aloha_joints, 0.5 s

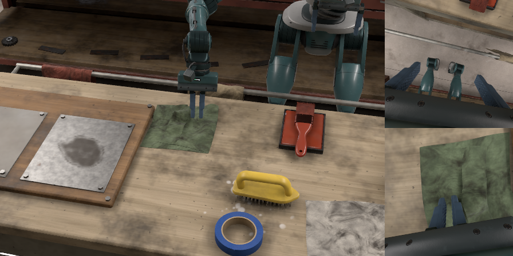R joints 78 36 -65 53 69 -76 6, 680 -334 892, 37 4 -93, 14 -99 1, 12. L joints 113 18 -86 92 -68 100 -104, 416 25 1057, 0 0 -100, 0 -100 0, 110. Torso joints 317. Camera 1872 -55 1902, -73 -18 -66, -22 98 -2
[1.964, 0.315, -1.507, 1.600, -1.188, 1.738, -1.810, 1.00, 1.370, 0.624, -1.142, 0.926, 1.197, -1.334, 0.104, 0.11, 0.317]

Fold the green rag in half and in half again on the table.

[1.963, 0.316, -1.507, 1.601, -1.188, 1.737, -1.810, 1.00, 1.367, 0.626, -1.190, 0.920, 1.224, -1.293, 0.112, 0.11, 0.317]
